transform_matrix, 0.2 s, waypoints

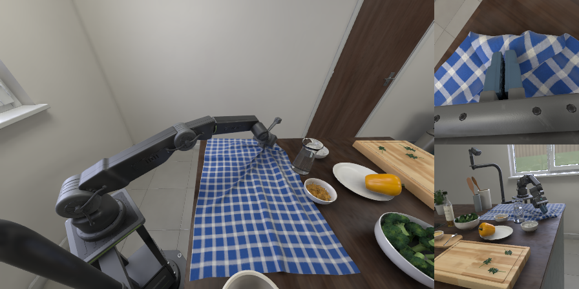R 721 -208 48, 72 1 -69, 2 -100 0, 3. Camera 83 -440 492, 59 55 -59, 69 -73 0
matrix: 0.689 0.016 0.725 0.721 0.010 -1.000 0.012 -0.208 0.725 -0.002 -0.689 0.048; gripper: 0.003

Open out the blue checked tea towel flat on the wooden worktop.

matrix: 0.671 0.015 0.742 0.724 0.010 -1.000 0.011 -0.209 0.742 0.000 -0.671 0.052; gripper: 0.004
